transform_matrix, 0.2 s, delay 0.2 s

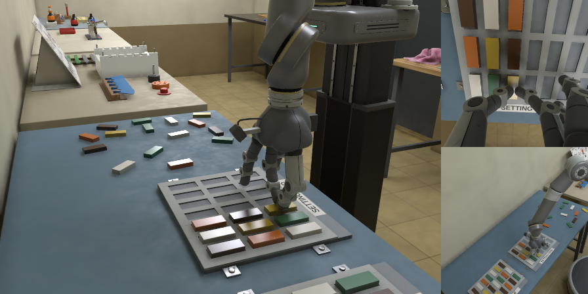R 465 390 41, 0 0 -100, -13 -99 0, 1, tips 0 -14 176, 30 96 176, 0 10 178, -30 97 176. Base. Camera 900 965 419, -44 -82 -37, -88 47 0
matrix: 0.992 -0.128 -0.003 0.465 -0.128 -0.992 0.003 0.390 -0.003 -0.003 -1.000 0.041; gripper: 0.001; thumb: 0.000 -0.014 0.176; index: 0.030 0.096 0.176; middle: 0.000 0.010 0.178; ring: -0.030 0.097 0.176
base: 0.000 0.000 0.000

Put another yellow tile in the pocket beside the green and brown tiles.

matrix: 0.992 -0.129 -0.005 0.465 -0.129 -0.992 0.001 0.390 -0.005 -0.001 -1.000 0.041; gripper: 0.014; thumb: 0.000 -0.023 0.176; index: 0.030 0.122 0.160; middle: 0.000 0.020 0.178; ring: -0.030 0.118 0.162
